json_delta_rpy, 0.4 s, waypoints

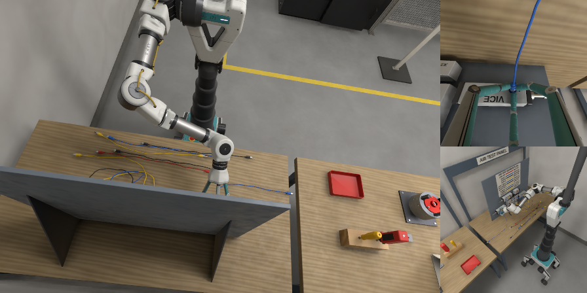R 694 118 925, 72 6 -69, 27 89 36, 13, tips 0 -13 200, 8 6 197, -13 7 199. Base. Camera 911 23 1964, -45 7 -89, -10 99 13

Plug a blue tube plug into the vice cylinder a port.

{"arm": {"position": {"x": 1.6, "y": -0.2, "z": 0.1}, "rotation": {"roll": 0.0, "pitch": -0.1, "yaw": 0.0}, "grip": 0.11, "thumb": {"thumb_x": 0.0, "thumb_y": -3.7, "thumb_z": 0.3}, "index": {"index_x": 3.2, "index_y": 2.0, "index_z": 0.8}, "middle": {"middle_x": -3.2, "middle_y": 2.1, "middle_z": 0.0}}, "base": {"forward": 0.0, "left": 0.1, "turn_left": 0.0}}
